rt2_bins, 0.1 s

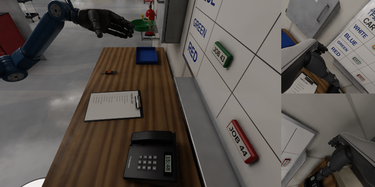R 340 -695 229, 92 29 -25, 18 -91 -39, 136, tips 21 -15 175, 30 148 177, 6 149 178, -18 150 173, -40 147 146. L 807 -37 400, -5 -96 -26, -100 4 6, 136, tips 21 15 175, 30 -148 177, 6 -149 178, -18 -150 173, -40 -147 146. Camera 445 -549 611, 51 52 -68, 71 -71 0

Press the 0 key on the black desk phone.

0 128 128 128 128 128 128 0 128 128 128 128 128 128 128 128 128 128 128 128 128 128 128 128 128 128 128 128 128 17 162 102 127 130 115 122 128 118 126 128 124 127 128 127 127
